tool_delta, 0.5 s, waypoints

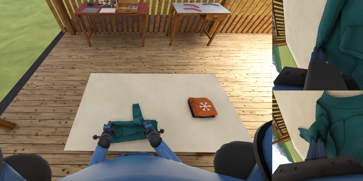R 70 865 286, -23 67 70, 21 74 -64, 3. L -215 881 290, -7 64 76, 6 77 -64, 2. Base. Head -3 54. Camera 910, 0 81 58, 100 0 0

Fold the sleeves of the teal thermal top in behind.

R501501507501501500498 L499501503500500500498 B500500500
